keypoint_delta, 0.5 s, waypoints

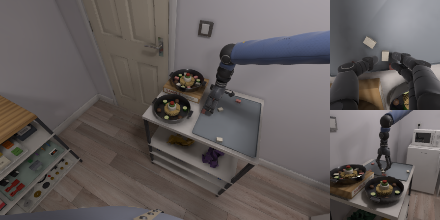R 301 682 637, 0 100 0, -63 0 -78, 34, tips 0 -29 177, 15 28 178, -15 27 178. Camera 738, 0 75 67, 100 0 0

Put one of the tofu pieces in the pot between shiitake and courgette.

R500527500503499503498499495t500500500i500499500m500500500
